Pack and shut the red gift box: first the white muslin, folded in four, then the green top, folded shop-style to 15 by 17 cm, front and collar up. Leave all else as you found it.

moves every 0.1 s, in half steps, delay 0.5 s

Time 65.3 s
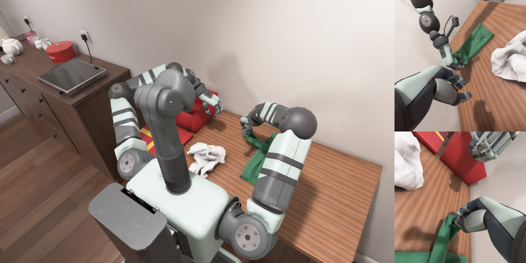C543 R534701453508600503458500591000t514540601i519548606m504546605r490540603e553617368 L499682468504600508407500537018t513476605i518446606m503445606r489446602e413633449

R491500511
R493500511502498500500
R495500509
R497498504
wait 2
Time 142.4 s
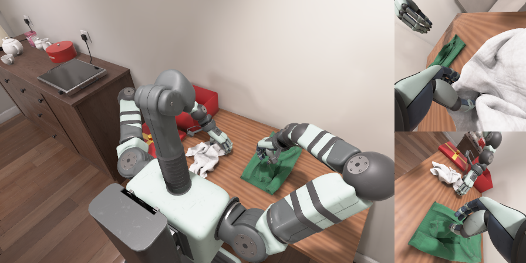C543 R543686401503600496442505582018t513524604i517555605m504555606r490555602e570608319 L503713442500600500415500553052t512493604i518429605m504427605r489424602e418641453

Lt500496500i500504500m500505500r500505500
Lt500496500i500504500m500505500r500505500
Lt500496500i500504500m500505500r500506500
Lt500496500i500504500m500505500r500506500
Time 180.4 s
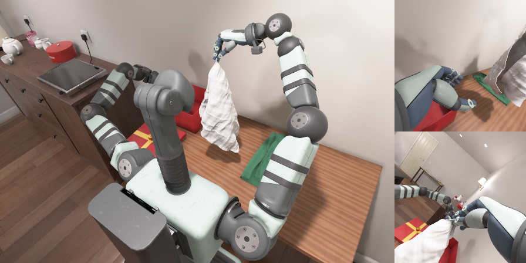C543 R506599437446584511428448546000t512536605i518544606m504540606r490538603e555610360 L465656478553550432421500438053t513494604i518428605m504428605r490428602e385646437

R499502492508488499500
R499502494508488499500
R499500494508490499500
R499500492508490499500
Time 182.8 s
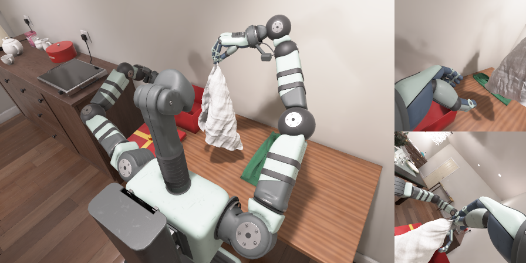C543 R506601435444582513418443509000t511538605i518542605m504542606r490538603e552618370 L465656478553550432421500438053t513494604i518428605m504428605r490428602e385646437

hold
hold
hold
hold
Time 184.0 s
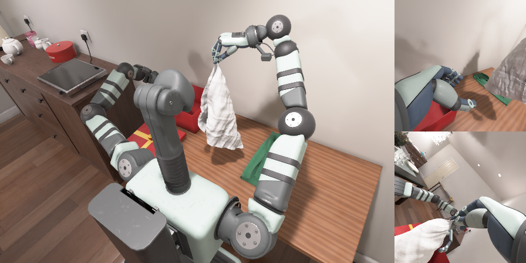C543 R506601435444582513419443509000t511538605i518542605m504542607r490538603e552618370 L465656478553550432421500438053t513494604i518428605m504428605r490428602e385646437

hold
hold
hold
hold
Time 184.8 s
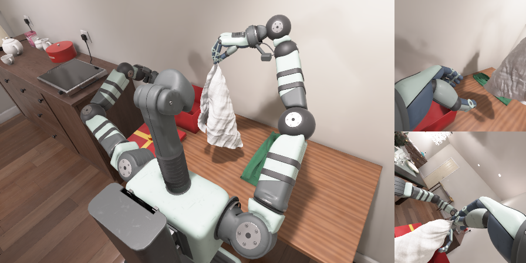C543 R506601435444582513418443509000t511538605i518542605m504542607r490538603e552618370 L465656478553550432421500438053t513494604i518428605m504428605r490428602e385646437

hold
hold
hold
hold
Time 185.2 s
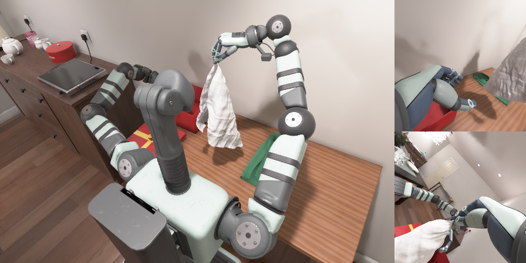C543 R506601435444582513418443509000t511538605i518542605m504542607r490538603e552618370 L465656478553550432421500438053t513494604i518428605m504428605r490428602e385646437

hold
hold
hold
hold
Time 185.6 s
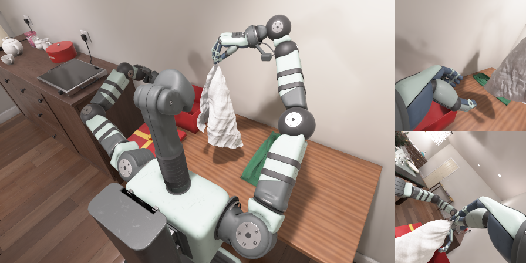C543 R506601435444582513418443509000t511538605i518542605m504542607r490538603e552618370 L465656478553550432421500438053t513494604i518428605m504428605r490428602e385646437

hold
hold
hold
hold
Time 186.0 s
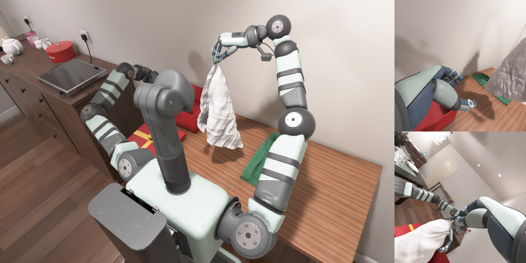C543 R506601435444582513418443509000t511538605i518542605m504542607r490538603e552618370 L465656478553550432421500438053t513494604i518428605m504428605r490428602e385646437

hold
hold
hold
hold
hold
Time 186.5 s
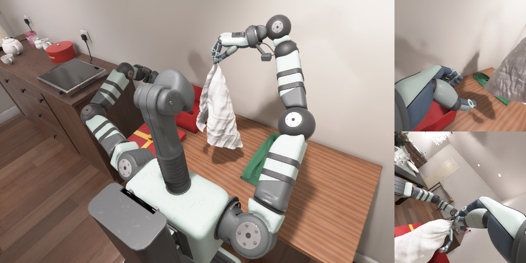C543 R506601435444582513418443509000t511538605i518542605m504542607r490538603e552618370 L465656478553550432421500438053t513494604i518428605m504428605r490428602e385646437

R499500494500504500500 L499498496500498500500t500498500i500503500m500502500r500502500
R501500494500506500500 L501498494498496500500t500494500i500506500m500506500r500505500
R501498494500508500500 L501498492498494500500t500491500i500509500m500509500r500509500
R501498496500510500500 L501498492498492502500t500489500i500511500m500511500r500511500
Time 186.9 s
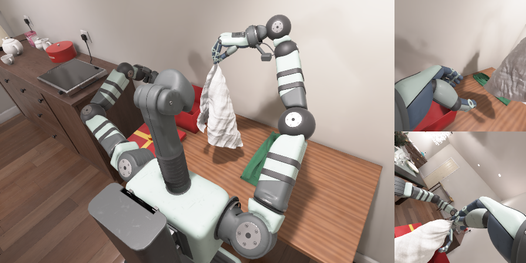C543 R506601435444582513418443509000t511538605i518542605m504542607r490538603e552618370 L465656478553550432421500438053t513494604i518428605m504428605r490428602e385646437

R501498496500510500500 L501498492496492502500t500496500i500502500m500501500r500506500
R501498496500510500500 L503496492496492501500t501487498i500507499m500503499r500505500
R501500496500512500500 L503496492496492501500t500500499i500501500m500503500r500502500
R503500496502514500500 L503498492496492501500t500498500i500503500
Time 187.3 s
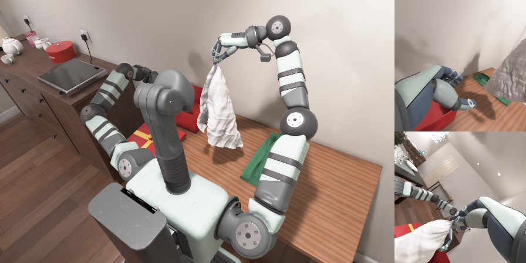C543 R506601435444582514419443511000t511538605i518542605m504542607r490538603e554617368 L465656478554550432422499437049t513492604i518430605m504430606r490429602e384647437

R503498496502514500500 L503498490496490502500t500494499i500504500m500503500
R501498496500514500500 L503498490496490502500t500501501i500500501m500501500
R501498496500514502500 L503496490494488503500t500498500i500501500m500501499
R503498496500516502500 L503496490494488501500t500503501i500499500m499500500
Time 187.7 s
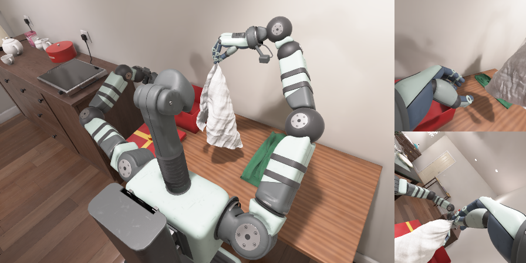C543 R506601435446582518420443517000t511538605i518542605m504542607r490538603e556615364 L466656477558549434426497433032t513482604i518438605m504437605r490439602e382649436

R503500496500516500500 L503496490496488501500
R501500496500516500500 L503498490496488502500
R501498496500516500500 L503498490494488503500t500501500
R503498496500518500500 L503498490494488503500
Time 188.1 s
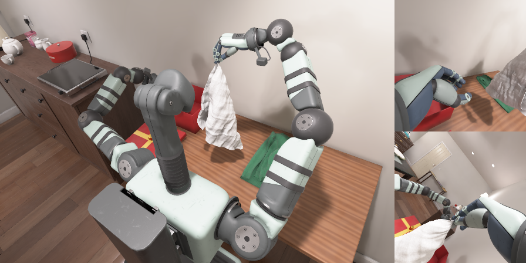C543 R506601435448582524422443525000t511538605i518542605m504542607r490538603e557610357 L467655475561547437431494428023t513477604i518442605m504441605r490440602e380651435

R504498498500520500500 L504496487494488503500
R503498496502518500500 L504496487494486501500
R501500496502518500500 L502498488494486501500
R501500496500520500500t506533482 L502498488494486503500
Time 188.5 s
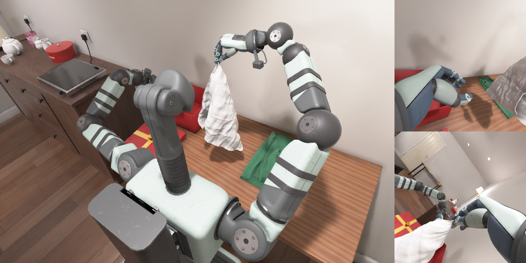C543 R507601435450582529425443533000t511538605i518542605m504542607r490538603e557605350 L467655474566546441437491423026t513480604i518442605m503441605r490440602e379654433

R502498498500520500500 L504496487494486503500
R504498498500518500500 L504496487494486503500
R503498496500518500500 L504496487494486503500
R501498496500520500500 L504496487494486503500
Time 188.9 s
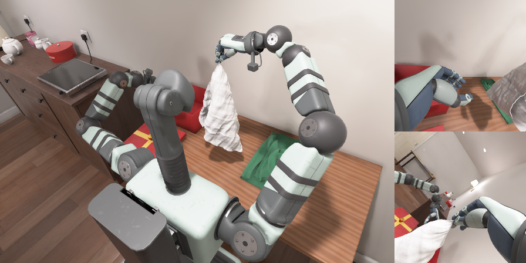C543 R508601435455582536431443544000t511538605i518542605m504542607r490538603e555600343 L468655472572544446446485417026t513480604i518441605m503441605r490440602e377657432

R501498496500520500500 L504496487492486503500
R501498496500520498500 L504498487492486501500
R502498498500518498500 L504498487494486501500
R502500498500518500500 L502496488494486503500
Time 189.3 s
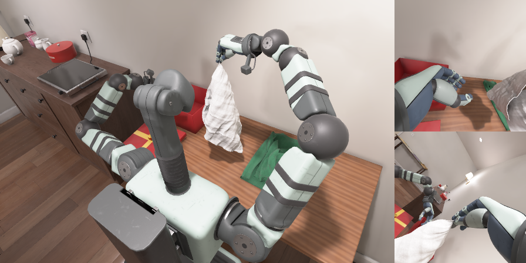C543 R508601436461582542438443554000t511538605i518542605m504542607r490538603e552596336 L469654470576543452456480413026t513480604i518441605m503441605r490440602e376659431

R502498498502518502500e490494483 L505496489494488503500
R501498496502518500500 L505496489494488503500
R501498496500518500500e488494487 L504498487494488503500
R499498496500516500500 L504498487496488502500
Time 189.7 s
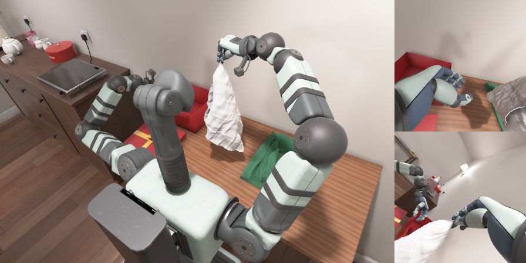C543 R509601436468582547447443562000t511538605i518542605m504543607r490538603e548593330 L470654468580542458466475410026t513480604i518441605m503441605r490440602e376659430

R502498498500516500500e491496491 L503496490496488502500
R502498498500516500500 L503496490494488501500
R502498498500516500500e495498495 L505496489494490501500
R501500496500514500500 L505498489496490502500
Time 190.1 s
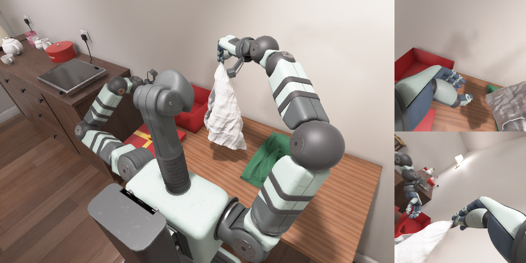C543 R509601436474582552456443569000t511539605i518542605m504543607r490538603e544591326 L471653467584542464475470408026t513480604i518441605m503441605r490440602e376659430

R501500496500514500500e502500498 L503498490496490502500
R501498496500512498500 L503498490496490502500
R502498498500512500500e500500500 L503496492496492502500
R502498498502512500500 L503496492496492501500
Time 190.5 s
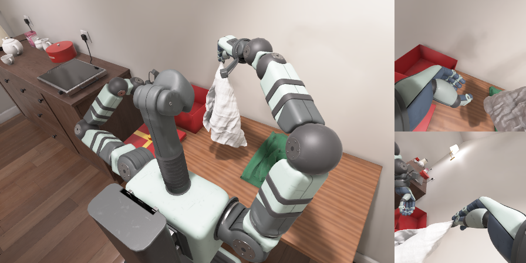C543 R510601436481582554465443574000t511538605i518541605m504543607r490538603e542590323 L472653465586541470484466407026t513480604i518441605m503441605r490440602e376657431

R501500496502510500500e498500500 L503498492496492501500
R499498496500510500500 L503498492498494500500
R501498496500508500500e499498504 L503496492498494502500
R500498498500508500500e501500504 L501498494498494502500
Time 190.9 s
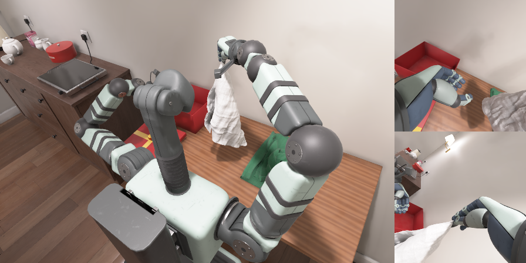C543 R510601436487582555472443577000t511539605i518541605m504543607r490538603e542590322 L473653463588542476492463408026t513480604i518441605m503441605r490440602e377655431

L501498496
hold
hold
hold
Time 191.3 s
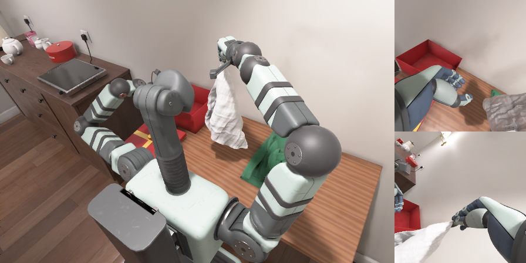C543 R510601437491582557479443579000t511539605i518541605m504543607r490538603e541590322 L473653462589542479497460408026t513480604i518441605m503441605r490440602e377653431

hold
hold
hold
hold
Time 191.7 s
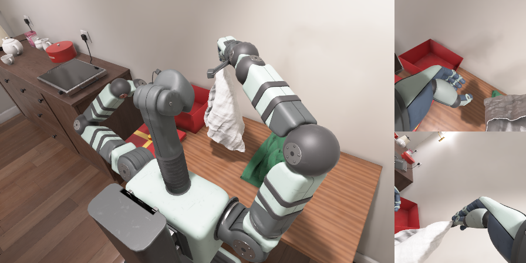C543 R510601437493582557481443580000t511539605i518541605m504543607r490538603e541590322 L473653462589542481500459409026t513480604i518441605m503441605r490440602e377652431

hold
hold
hold
hold
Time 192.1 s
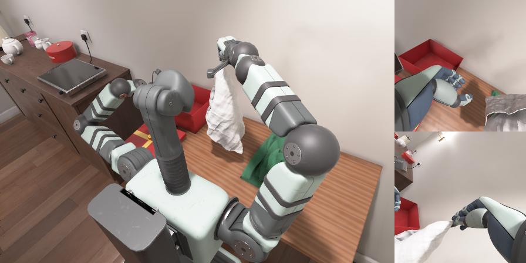C543 R510601437493582557481443580000t511539605i518541605m504543607r490538603e541590322 L473653462589542481500459409026t513480604i518441605m503441605r490440602e377652431

hold
hold
hold
hold
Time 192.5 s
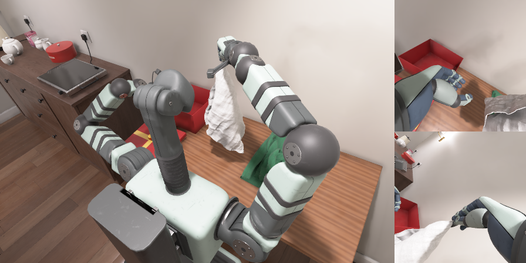C543 R510601437493582557481443580000t511539605i518541605m504543607r490538603e541590322 L473653462589542481500459409026t513480604i518441605m503441605r490440602e377652431

hold
hold
hold
hold
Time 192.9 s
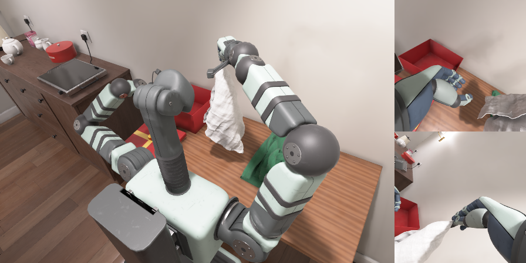C543 R510601437493582557481443580000t511539605i518541605m504543607r490538603e541590322 L473653462589542481500459409026t513480604i518441605m503441605r490440602e377652431

hold
hold
hold
hold
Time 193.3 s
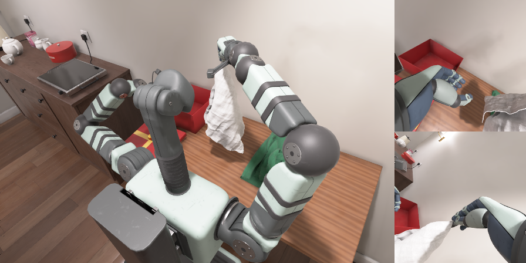C543 R510601437493582557481443580000t511539605i518541605m504543607r490538603e541590322 L473653462589542481500459409026t513480604i518441605m503441605r490440602e377652431

hold
hold
hold
hold
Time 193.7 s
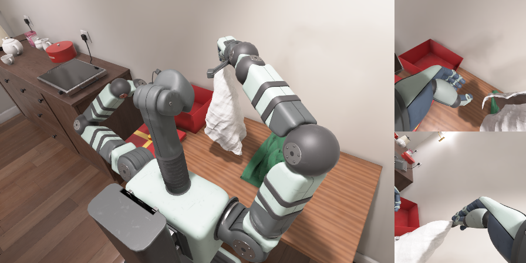C543 R510601437493582557481443580000t511539605i518541605m504543607r490538603e541590322 L473653462589542481500459409026t513480604i518441605m503441605r490440602e377652431

hold
hold
hold
hold
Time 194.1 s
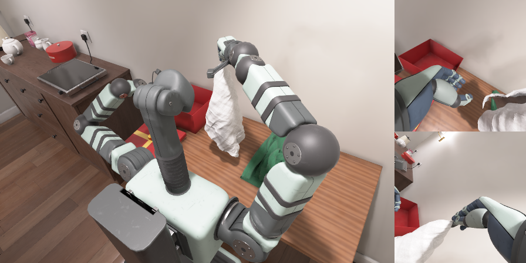C543 R510601437493582557481443580000t511539605i518541605m504543607r490538603e541590322 L473653462589542481500459409026t513480604i518441605m503441605r490440602e377652431

hold
hold
hold
hold
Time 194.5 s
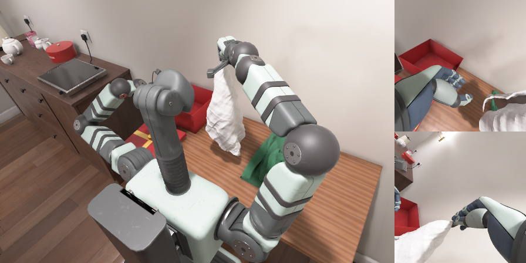C543 R510601437493582557481443580000t511539605i518541605m504543607r490538603e541590322 L473653462589542481500459409026t513480604i518441605m503441605r490440602e377652431

hold
hold
hold
hold
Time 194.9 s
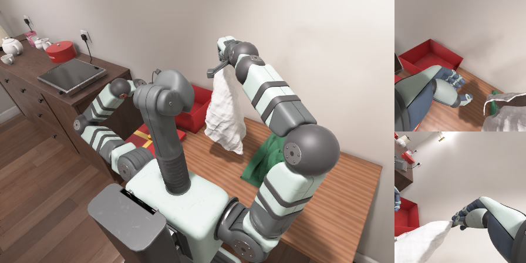C543 R510601437493582557481443580000t511539605i518541605m504543607r490538603e541590322 L473653462589542481500459409026t513480604i518441605m503441605r490440602e377652431

hold
hold
hold
hold
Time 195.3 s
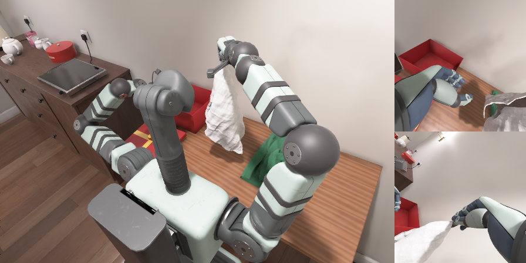C543 R510601437493582557481443580000t511539605i518541605m504543607r490538603e541590322 L473653462589542481500459409026t513480604i518441605m503441605r490440602e377652431

hold
hold
hold
hold
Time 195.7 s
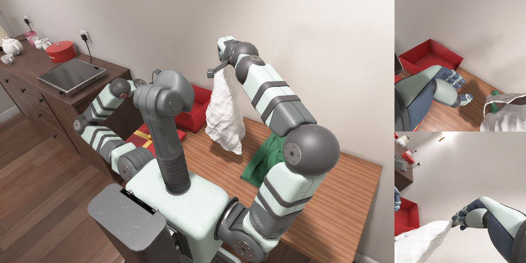C543 R510601437493582557481443580000t511539605i518541605m504543607r490538603e541590322 L473653462589542481500459409026t513480604i518441605m503441605r490440602e377652431

hold
hold
hold
hold
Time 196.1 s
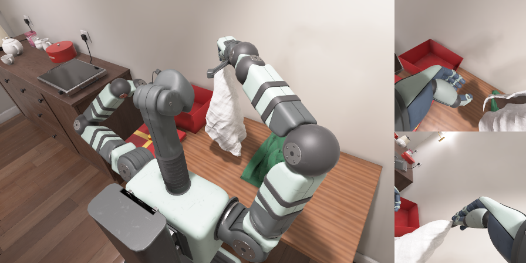C543 R510601437493582557481443580000t511539605i518541605m504543607r490538603e541590322 L473653462589542481500459409026t513480604i518441605m503441605r490440602e377652431

hold
hold
hold
hold
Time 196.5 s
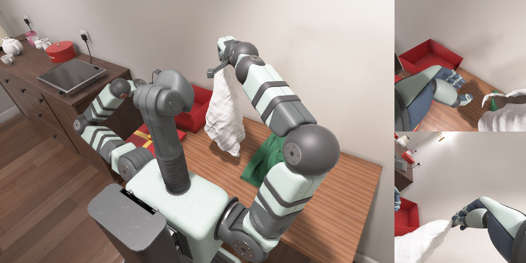C543 R510601437493582557481443580000t511539605i518541605m504543607r490538603e541590322 L473653462589542481500459409026t513480604i518441605m503441605r490440602e377652431

hold
hold
hold
hold
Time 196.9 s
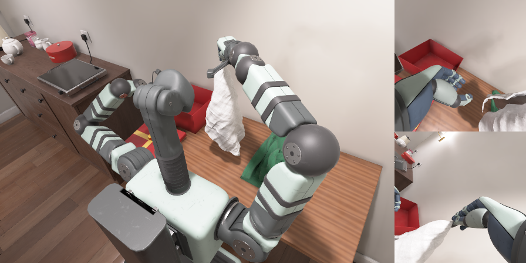C543 R510601437493582557481443580000t511539605i518541605m504543607r490538603e541590322 L473653462589542481500459409026t513480604i518441605m503441605r490440602e377652431

hold
hold
hold
hold
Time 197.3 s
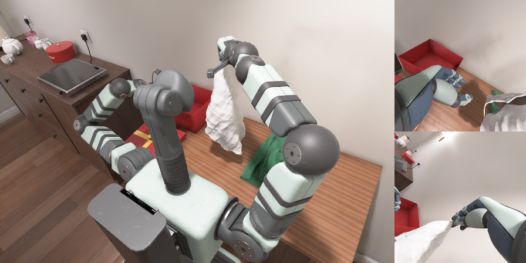C543 R510601437493582557481443580000t511539605i518541605m504543607r490538603e541590322 L473653462589542481500459409026t513480604i518441605m503441605r490440602e377652431

hold
hold
hold
hold
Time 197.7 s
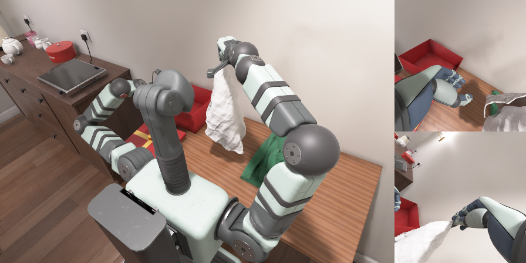C543 R510601437493582557481443580000t511539605i518541605m504543607r490538603e541590322 L473653462589542481500459409026t513480604i518441605m503441605r490440602e377652431

hold
hold
hold
hold
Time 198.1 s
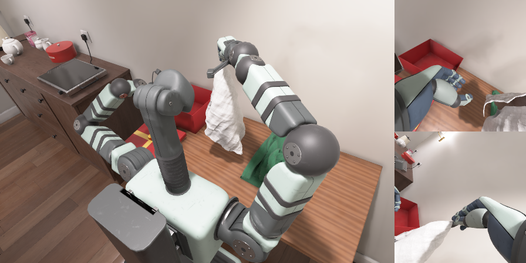C543 R510601437493582557481443580000t511539605i518541605m504543607r490538603e541590322 L473653462589542481500459409026t513480604i518441605m503441605r490440602e377652431

hold
hold
hold
hold
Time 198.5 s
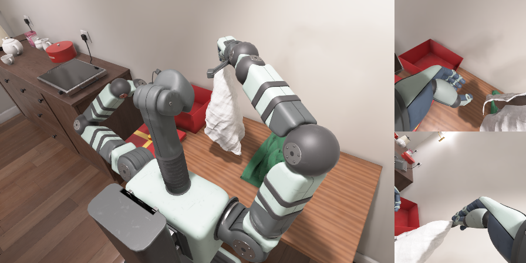C543 R510601437493582557481443580000t511539605i518541605m504543607r490538603e541590322 L473653462589542481500459409026t513480604i518441605m503441605r490440602e377652431

hold
hold
hold
hold
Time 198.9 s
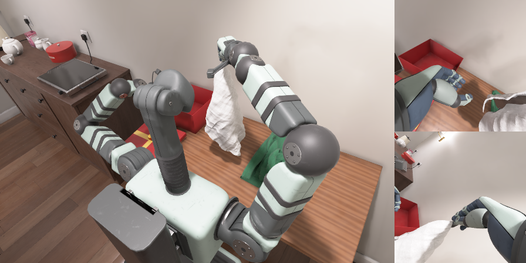C543 R510601437493582557481443580000t511539605i518541605m504543607r490538603e541590322 L473653462589542481500459409026t513480604i518441605m503441605r490440602e377652431

hold
hold
hold
hold
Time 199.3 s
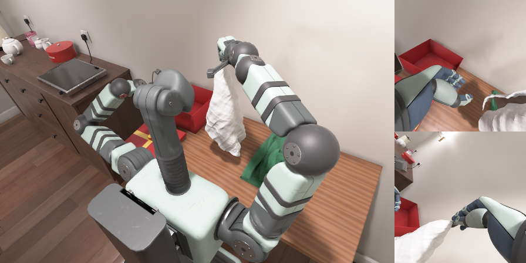C543 R510601437493582557481443580000t511539605i518541605m504543607r490538603e541590322 L473653462589542481500459409026t513480604i518441605m503441605r490440602e377652431

hold
hold
hold
hold
hold
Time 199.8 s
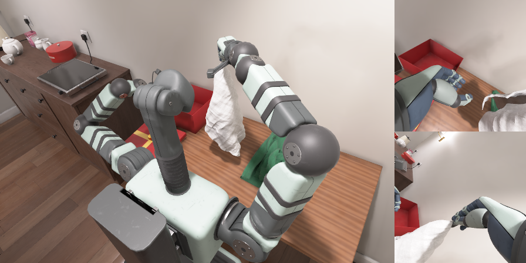C543 R510601437493582557481443580000t511539605i518541605m504543607r490538603e541590322 L473653462589542481500459409026t513480604i518441605m503441605r490440602e377652431

hold
hold
hold
hold
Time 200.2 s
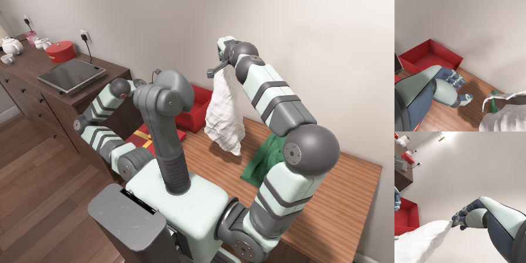C543 R510601437493582557481443580000t511539605i518541605m504543607r490538603e541590322 L473653462589542481500459409026t513480604i518441605m503441605r490440602e377652431

hold
hold
hold
hold
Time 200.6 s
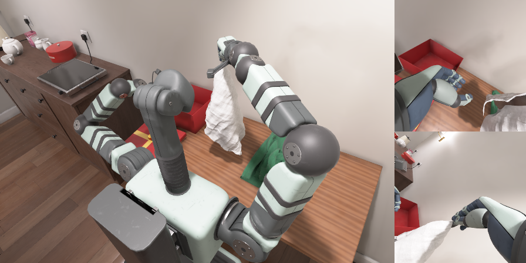C543 R510601437493582557481443580000t511539605i518541605m504543607r490538603e541590322 L473653462589542481500459409026t513480604i518441605m503441605r490440602e377652431

hold
hold
hold
hold
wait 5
